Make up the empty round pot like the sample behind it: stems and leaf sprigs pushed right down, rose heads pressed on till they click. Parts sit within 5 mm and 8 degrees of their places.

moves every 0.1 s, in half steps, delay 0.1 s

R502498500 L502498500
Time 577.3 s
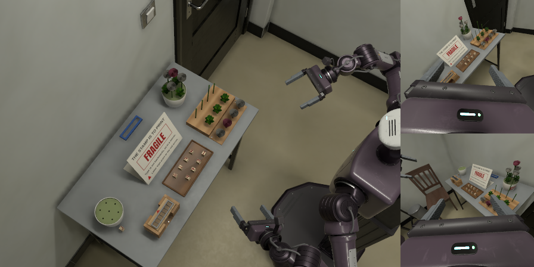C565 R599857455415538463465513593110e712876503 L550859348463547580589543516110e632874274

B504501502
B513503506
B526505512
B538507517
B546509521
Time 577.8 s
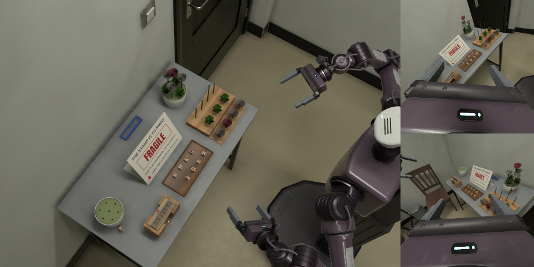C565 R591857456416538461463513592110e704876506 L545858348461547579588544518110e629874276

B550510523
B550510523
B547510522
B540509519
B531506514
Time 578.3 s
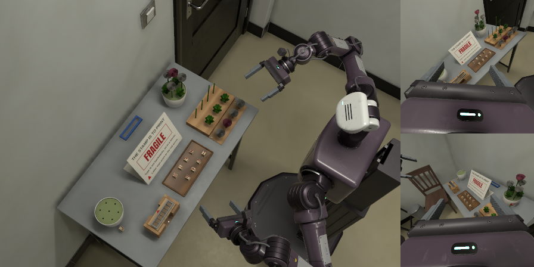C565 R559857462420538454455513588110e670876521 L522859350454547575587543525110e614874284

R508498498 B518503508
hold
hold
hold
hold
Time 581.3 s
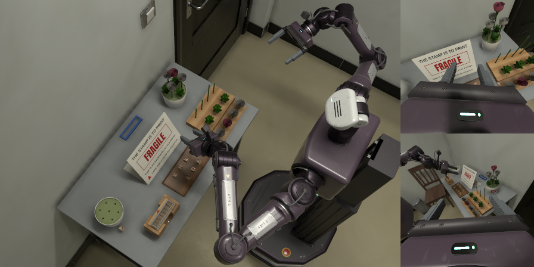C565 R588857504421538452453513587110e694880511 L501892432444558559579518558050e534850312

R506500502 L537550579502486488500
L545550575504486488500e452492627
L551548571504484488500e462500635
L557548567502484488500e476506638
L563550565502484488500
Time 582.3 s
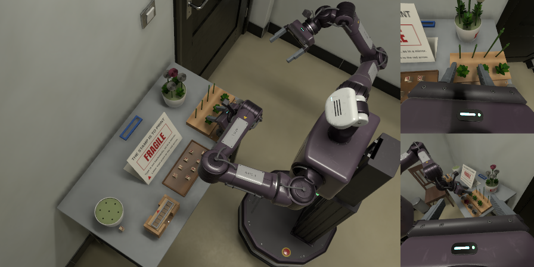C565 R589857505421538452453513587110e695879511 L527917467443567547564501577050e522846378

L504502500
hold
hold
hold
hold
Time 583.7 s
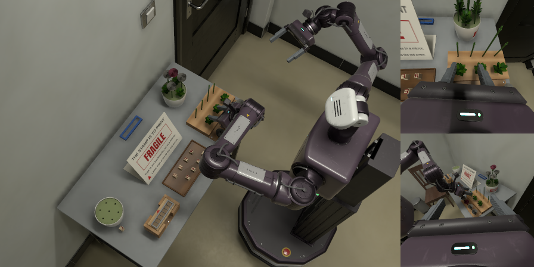C565 R589857505421538452453513587110e695879511 L528918467443568546563500578050e523844382

L474526488
L476542490500500500500
L484552492
L494548496
L500534498
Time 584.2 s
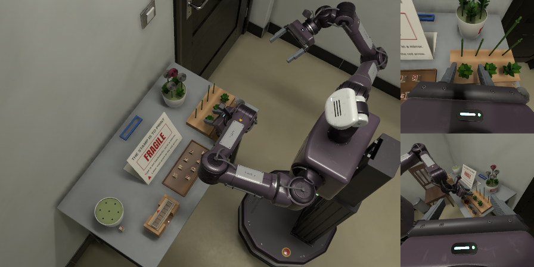C565 R589857504421538452453513587110e695879511 L523926466443568546563500578050e521848378

R502498496 L502518496
hold
hold
hold
L500498498500500500476
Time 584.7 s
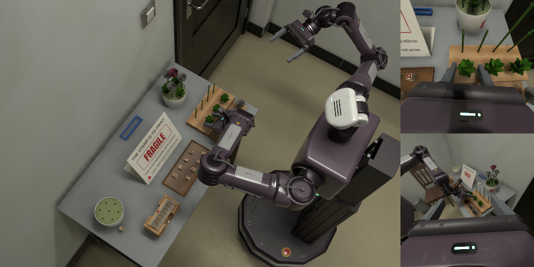C565 R589857504421538452453513587110e695879511 L523931466443568546563500578050e521851378

hold
hold
hold
hold
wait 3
L502476498
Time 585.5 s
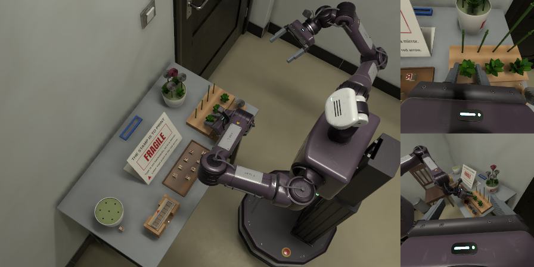C565 R589857505421538452453513587110e695879511 L523931466443568546563500578038e521851378

L500452498
L494426492e500462488
L486414482e500452472
L467422461500496500500
L445442437500492500500
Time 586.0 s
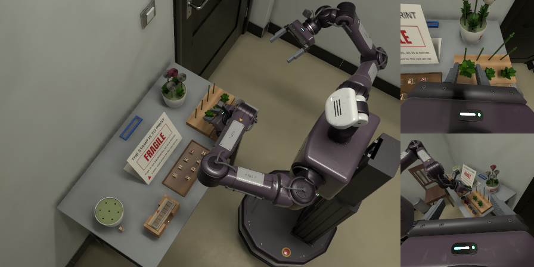C565 R589857505421538452453513587110e695879511 L521915463443568546563500578038e521843374

L433458425500490500500
L429470421500490500500
L429472423500490500500
L429472423500490500500e515496408
L429474421500490500500
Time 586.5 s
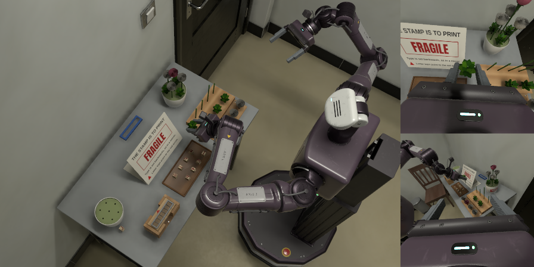C565 R589857504421538452453513587110e695879511 L501905444439568541555500583038e520840349

L429478419500490500500
L427482417500490500500
L427484417500490500500
L427486419500488500500
L427490419500488500500
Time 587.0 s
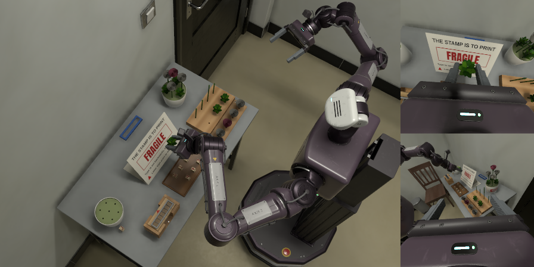C565 R589857504421538452453513587110e695879511 L481900422435568534547500588038e527843326

L427494419500490500500e527512454
L427498419500490500500e527508460
L427502417500490500500
L427506417500490500500
L429508419500490500500
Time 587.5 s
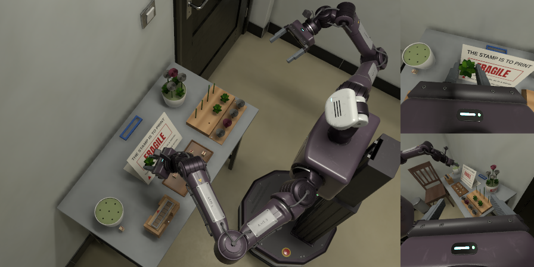C565 R589857504421538452453513587110e695879511 L460899401433569528538500592038e534847313

L429510421500490500500
L429510421500490502500
L429510419500490502500
L433510423500490500500
L441510431500490500500
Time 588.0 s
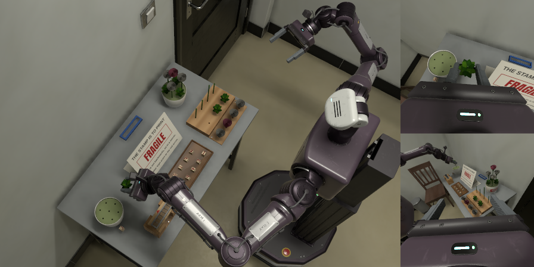C565 R589857504421538452453513587110e695879511 L439903379431569521529500596038e537850308

L455506449
L471502466500496500500e490492510
L488500484
hold
hold
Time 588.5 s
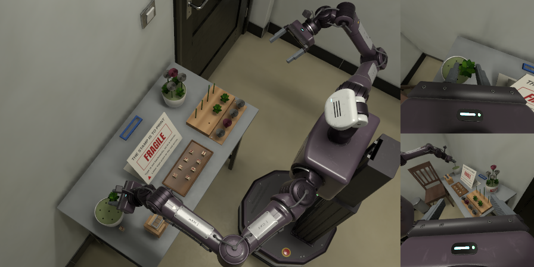C565 R589857504421538452453513587110e695879511 L429904369430569518525500597038e537849309

hold
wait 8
L492498486500496500500
L478500472500490500500
L465502457500484500500
L457502449498480502500
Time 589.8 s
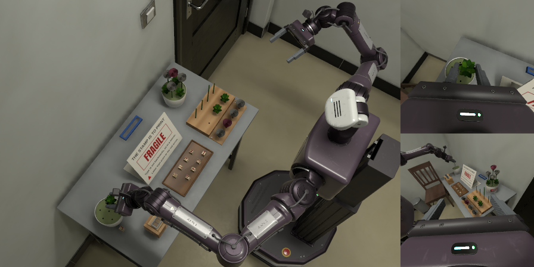C565 R589857504421538452453513587110e695879511 L426905365429569515520500598038e536849310

L459508449498482502500
L467516459500484500500
L484526472500490500500
L494530490
L500528496
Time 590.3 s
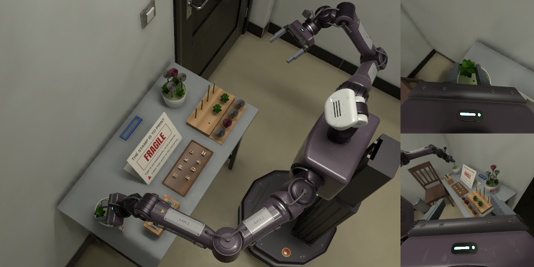C565 R589857504421538452453513587110e695879511 L417910355428569504507501600038e532850315

L502522498
L504524500
L504528500
L502528500
L502526500
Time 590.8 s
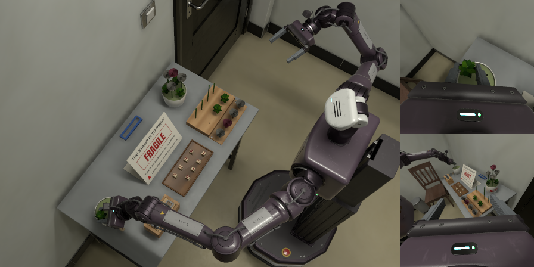C565 R589857504421538452453513587110e695879511 L417918355428569504507501600038e532852316

L502520500
L502514500
hold
hold
hold
L504500498500500500512
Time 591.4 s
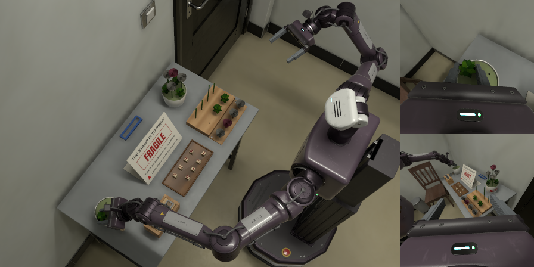C565 R589857504421538452453513587110e695879511 L416922355427569505507501600038e531853317

hold
L502500500
hold
hold
hold
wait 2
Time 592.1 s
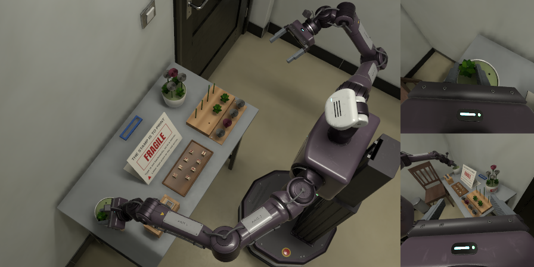C565 R589857504421538452453513587110e695879511 L417922355427569504507501600041e531853316

hold
hold
L506494500
L520482498
L536468499
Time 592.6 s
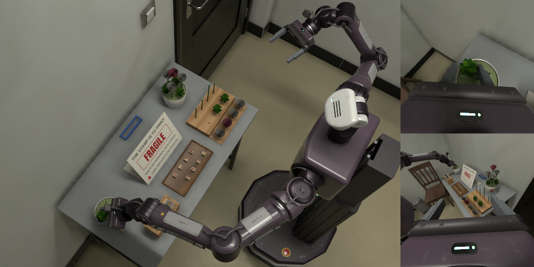C565 R589857504421538452453513587110e695879511 L417922355428569505507501600050e531853316

L558460513
L575460531500502500500
L579474555500508500500
L575492575500514500500
L573500585500516500500e504494498
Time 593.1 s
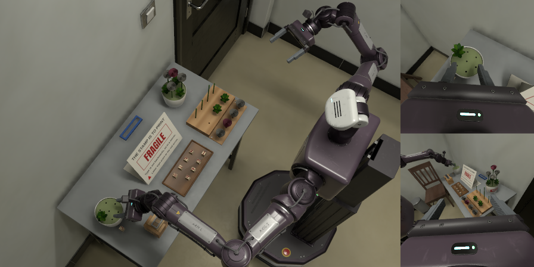C565 R589857504421538452453513587110e695879511 L435913363428569508511501599050e539853307

L573502585500514500500
L573500585500514500500
L573502585500514500500
L573502585502514500500
L573502583502514500500
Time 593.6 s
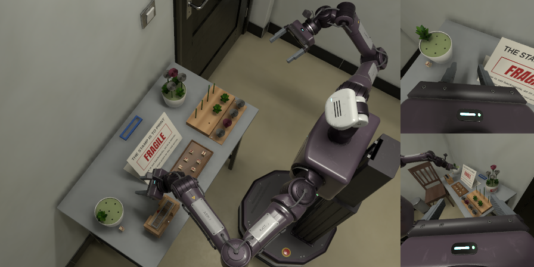C565 R589857504421538452453513587110e695879511 L455914386429568517524501597050e539852307

L573500583500514500500
L573502585500514500500e467486539
L573500585500514500500e465482547
L573500583500514500500
L573502581500512500500
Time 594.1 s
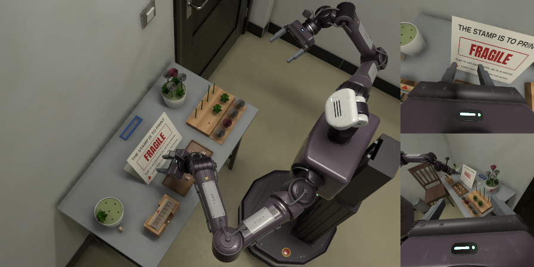C565 R589857504421538452453513587110e695879511 L475914409432568527537500593050e532850315

L573502583500512500500
L573500583500514500500
L573502583500514500500e469484583
L573502583500514500500
L573500583500514500500
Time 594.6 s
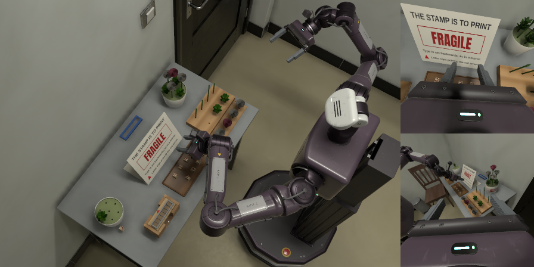C565 R589857504421538452453513587110e695879511 L496915432435568535548501587050e523847335

L573500581500512500500
L571500581502512500500
L573502581502514500500e496498602
L575502581500514500500e506496600
L573498581500514500500e512500600
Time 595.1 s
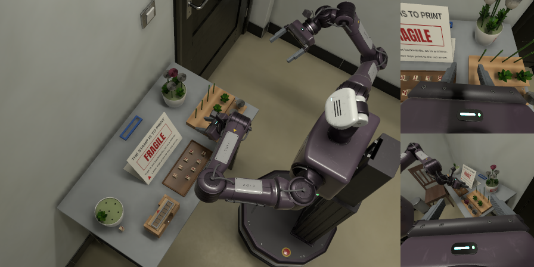C565 R589857505421538452453513587110e695879511 L516916455440567544559500581050e519846362

L573502581500514500500e522488602
L565514577502514500500e525486592
L551526569502512502500e525500574
L525546548
L502558530e506544524
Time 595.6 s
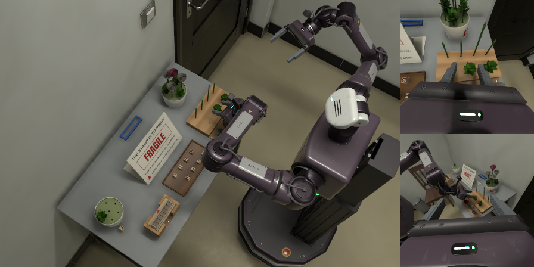C565 R589857505421538452453513587110e695879511 L534921476445567550568501573050e525844388

L492554514e498546508
L490540504
L494520500
L498502500
hold
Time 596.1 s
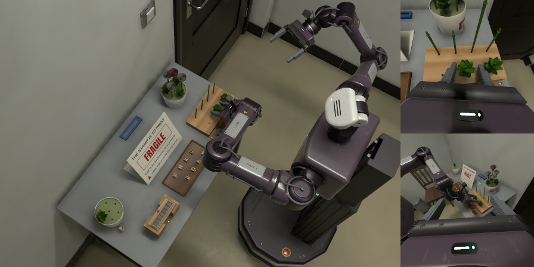C565 R589857504421538452453513587110e695879511 L532931480445567550568501573050e526852391

hold
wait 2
L500498496
L500498494
hold
hold
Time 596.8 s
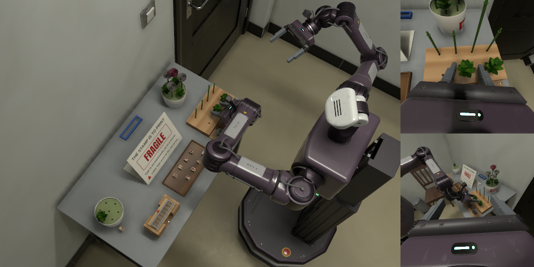C565 R589857505421538452453513587110e695879511 L532931480445567550568500573050e526852391

hold
L502498498500502500476
hold
L500500498
hold
hold
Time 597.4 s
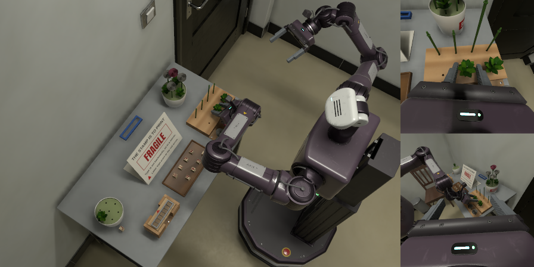C565 R589857505421538452453513587110e695879511 L532931480446567551569500573039e526852390

hold
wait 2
L500476496
L500450496
L498422488
L496410472500498500500
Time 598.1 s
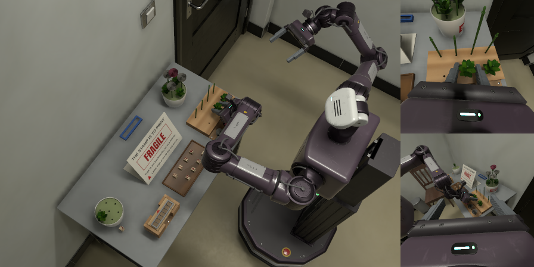C565 R589857505421538452453513587110e695879511 L532926480446567551569500572038e525850389

L489420442500492500500e495440464
L481440414500486500500e501422458
L466462401500484500500e497442440
L450478399498484500500e487476416
L432490407498482500500e485498408
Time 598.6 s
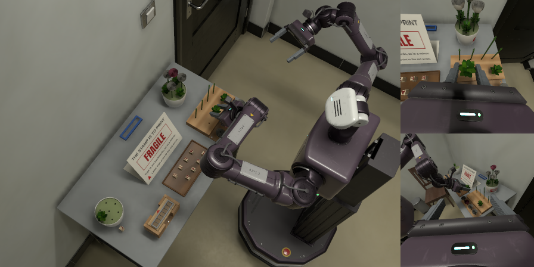C565 R589857505421538452453513587110e695879511 L527908463442567547563500578038e524834377

L419498417500480500500e491504412
L415500423500482500500
L415498425500484500500
L413500423500484500500
L413500423500484500500
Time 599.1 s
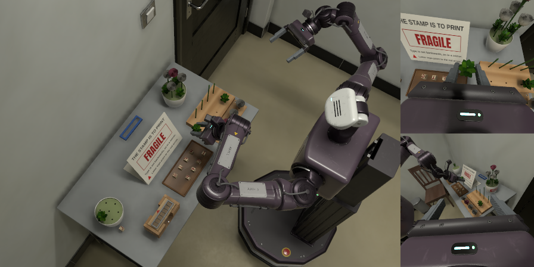C565 R589857505421538452453513587110e695879511 L505907441436567536550501587038e521836351

L413500423500484500500e517512424
L413500425500484500500
L415498427500484500500
L415500425500484500500
L415500425500484502500
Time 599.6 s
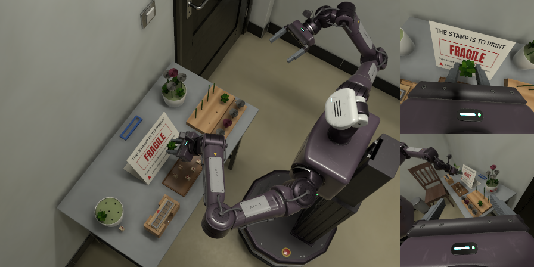C565 R589857504421538452453513587110e695879511 L480907421431568526536501593038e525840330

L415500425500484502500
L415500425500484500500e516508472
L415500425500484500500e514500480
L415498425500484500500
L417498427500484500500
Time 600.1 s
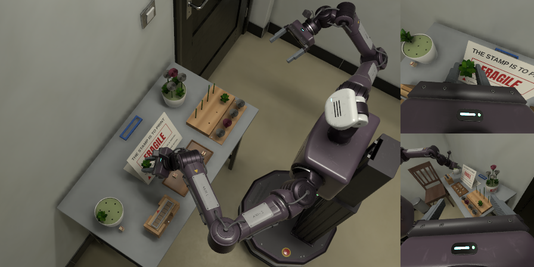C565 R589857504421538452453513587110e695879511 L456908401428568515521501598038e529844321

L421498429500486500500
L427498435500486502500
L445498451500490502500
L465498469500494500500
L484496482500496500500
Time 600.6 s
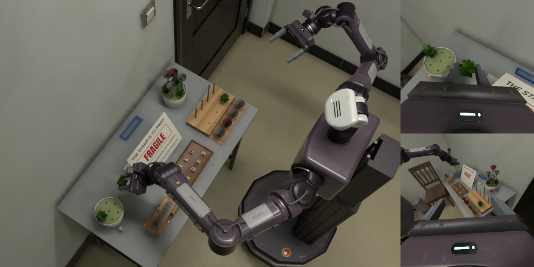C565 R589857504421538452453513587110e695879511 L435908384427568506509501600038e529845320

hold
hold
hold
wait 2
L504500502
hold
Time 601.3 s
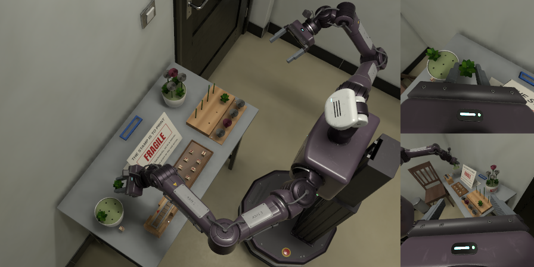C565 R589857504421538452453513587110e695879511 L432908382427568504507501600038e529845321

hold
hold
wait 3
L486500484
L467500469
L451502453e494498508
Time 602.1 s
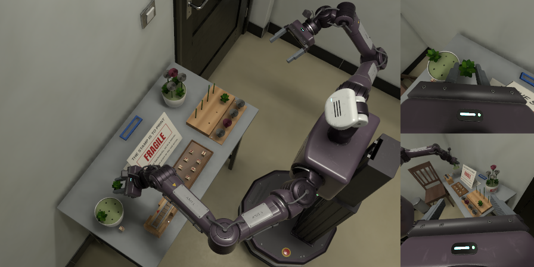C565 R589857504421538452453513587110e695879511 L430908380427568504507501600038e529846321

L445504447
L455508459
L472518472
L488518486
L500520496
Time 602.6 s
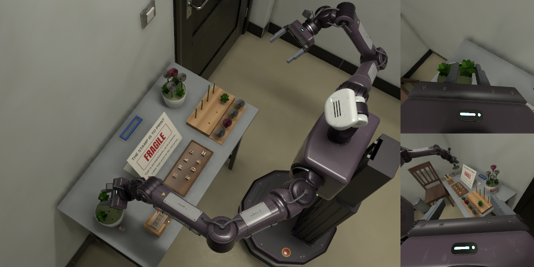C565 R589857504421538452453513587110e695879511 L418912370427568504507501600038e528846323

L502522500
L502528500
L502528500
L502526500
L502520498
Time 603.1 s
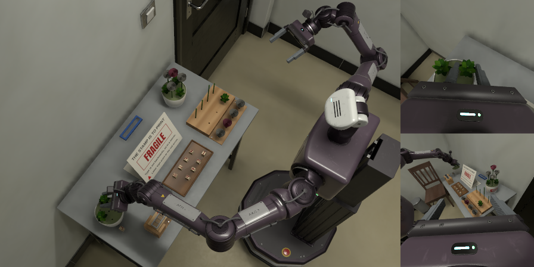C565 R589857504421538452453513587110e695879511 L418919370427568504507501600038e527849324

L502514500
L504506500
L504502500
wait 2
L502502498500500500512
hold
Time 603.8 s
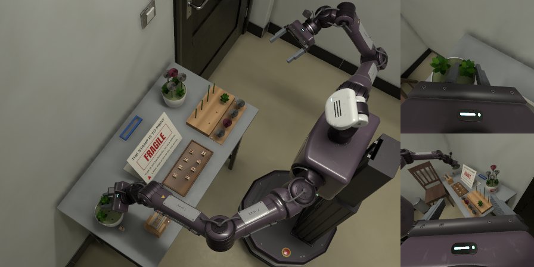C565 R589857504421538452453513587110e695879511 L418922370426568504507501600038e527850324

hold
hold
hold
hold
L512488500
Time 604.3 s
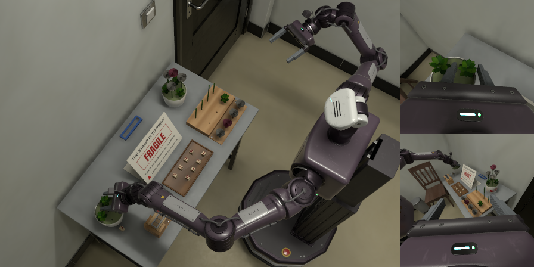C565 R589857504421538452453513587110e695879511 L418922370426568504507501600050e527850324

L528474500
L548464505
L570458521500502500500
L581466543500506500500
L581484565500512500500e510492488
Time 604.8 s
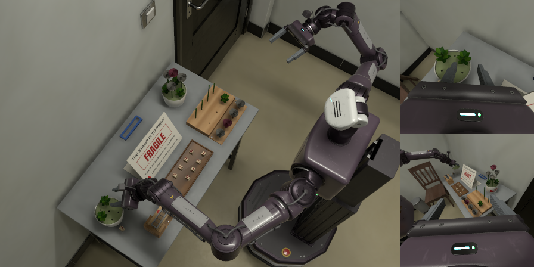C565 R589857504421538452453513587110e695879511 L430914373426567505508501600050e531849316

L577498581500514498500e500492504
L577502585500514498500e492494512
L577502583500514500500e488496516
L579502581500514500500e484494522
L579502583500514500500e484490528
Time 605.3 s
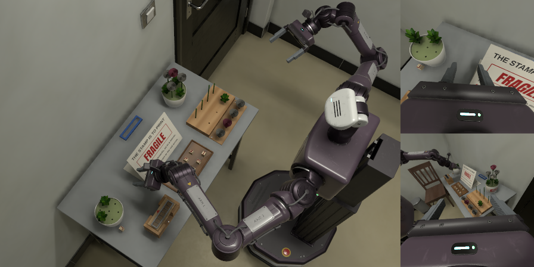C565 R589857504421538452453513587110e695879511 L452914395428568515521501598050e532847316

L577500583502514500500e477490536
L577502581500514500500e475488544
L577502581500514500500e473488552
L577500583500514500500e473486560
L577500581500514500500
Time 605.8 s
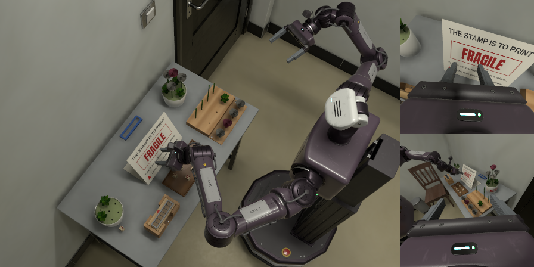C565 R589857504421538452453513587110e695879511 L474915417430567524533501594050e526844326

L577500581500514498500
L577502581500514498500
L577502581500514500500
L577500581502512500500e485492592
L577502581502512500500e492490598
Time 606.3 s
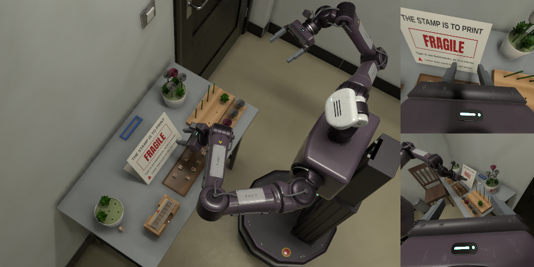C565 R589857504421538452453513587110e695879511 L495915440434568533546501589050e520842346

L577500581500514500500
L577500579500514500500
L577500579500514500500
L577502579500514500500
L579500579502514500500e523500592
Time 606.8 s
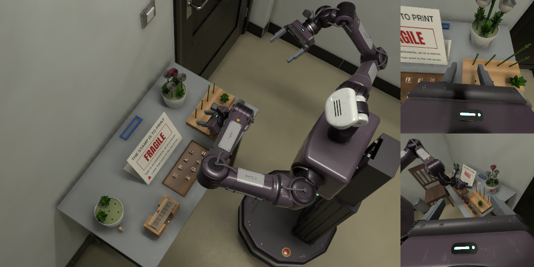C565 R589857505421538452453513587110e695879511 L517916462439568541557501582050e521841372

L579500579502514500500e536484595
L577500579500514500500e543480591
L573506577500514500500e543496583
L565518575500514500500e537516569
L545536561502510500500e529526552
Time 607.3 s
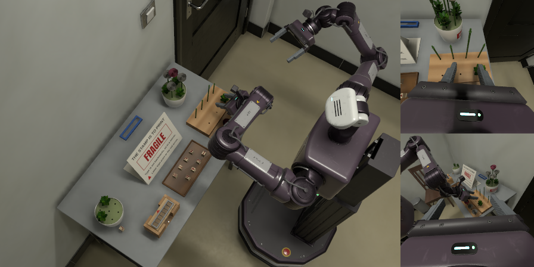C565 R589857505421538452453513587110e695879511 L538917484445567549567501574050e531839397

L517554540502506500500e517538534
L498558522e504546516
L490548512
L492530504
L496512498
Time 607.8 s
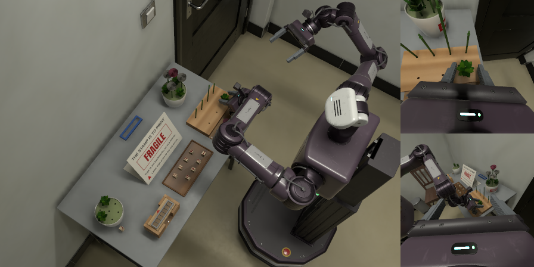C565 R589857505421538452453513587110e695879511 L541931494447567551569500572050e536848405

hold
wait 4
L500498496
hold
hold
hold
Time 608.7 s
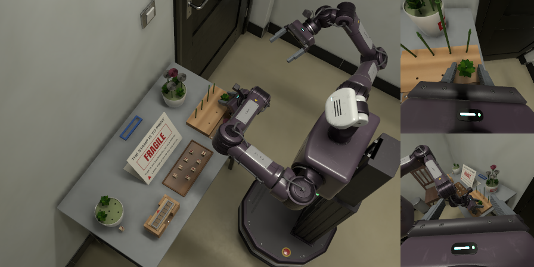C565 R589857505421538452453513587110e695879511 L541932493447567551570500572050e535849405

L500498498500500500477
hold
hold
hold
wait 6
L500474496
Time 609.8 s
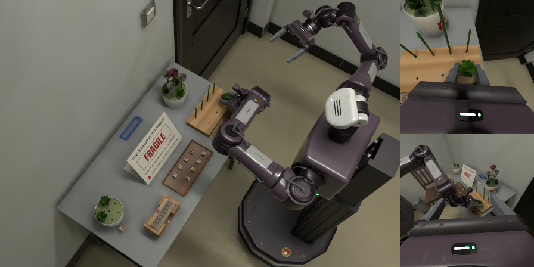C565 R589857505421538452453513587110e695879511 L541931493447567551570500572038e535849405

L500448496
L494424490
L486412476500498500500
L463424453500494500500
L443448431500490500500
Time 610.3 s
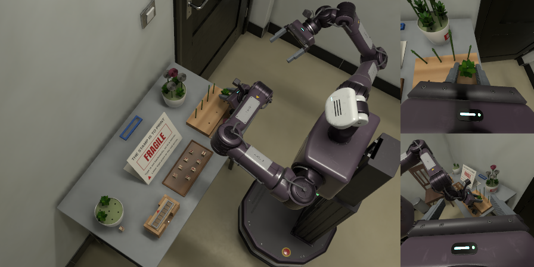C565 R589857505421538452453513587110e695879511 L539917491447567551569500572038e533842401

L431466417500488500500
L429474413500488500500e469480415
L429476413500490500500
L431478413500490500500
L431480413498490498500
